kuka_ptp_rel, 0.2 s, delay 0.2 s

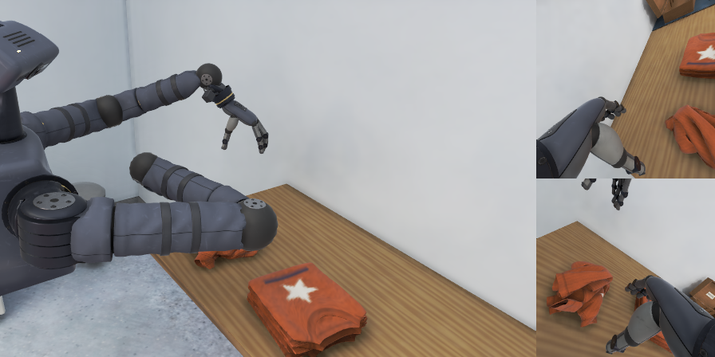R joints 85 25 -89 132 42 -111 108, 443 -56 151, 16 -3 -99, 97 -19 16, 94, tips 15 -8 124, 21 101 125, 4 102 125, -12 102 122, -28 101 104. L joints 86 27 -63 71 78 -76 -1, 669 101 255, 0 0 -100, -74 67 0, 94, tips 15 8 124, 21 -101 125, 4 -102 125, -12 -103 122, -28 -101 104. Torso joints 622. Base. Camera -77 -947 769, 57 70 -43, 79 -60 6

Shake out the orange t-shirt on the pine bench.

R: PTP_REL {A1 0.04, A2 -1.88, A3 -1.05, A4 -3.01, A5 2.13, A6 -0.06, A7 3.09}
R: GRIP(72.7)
R: SET_thumb({thumb_x 0.0, thumb_y 4.5, thumb_z 0.0})
R: SET_index({index_x 0.0, index_y 0.2, index_z -0.1})
R: SET_middle({middle_x 0.0, middle_y 1.4, middle_z 0.0})
R: SET_ring({ring_x 0.0, ring_y -1.7, ring_z 0.0})
R: SET_little({little_x 0.5, little_y -4.3, little_z 1.0})
L: PTP_REL {A1 -2.34, A2 -2.90, A3 -0.26, A4 -3.37, A5 1.94, A6 1.74, A7 -7.83}
L: GRIP(73.1)
L: SET_thumb({thumb_x 0.0, thumb_y -4.2, thumb_z 0.0})
L: SET_index({index_x 0.0, index_y 0.3, index_z -0.1})
L: SET_middle({middle_x 0.0, middle_y -1.4, middle_z 0.0})
L: SET_ring({ring_x 0.0, ring_y 1.7, ring_z 0.0})
L: SET_little({little_x 0.5, little_y 4.8, little_z 1.0})
